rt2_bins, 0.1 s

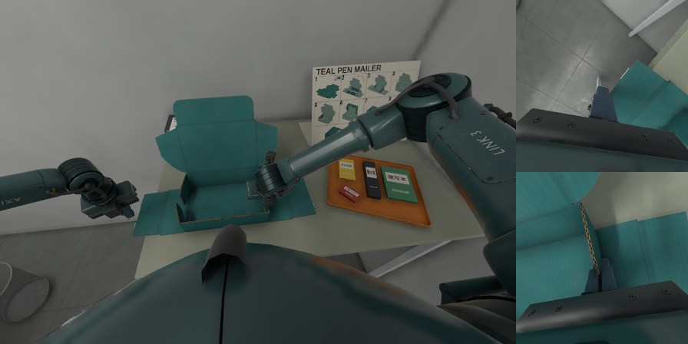R 457 -70 18, 43 0 -90, 1 -100 0, 3. L 432 342 24, 12 5 -99, 39 -92 0, 0. Base. Head -7 50. Camera 104 -9 550, 64 -8 -76, -12 -99 0

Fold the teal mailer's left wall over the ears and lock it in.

0 128 128 128 128 128 128 247 128 127 125 128 128 128 255 128 128 128 128 128
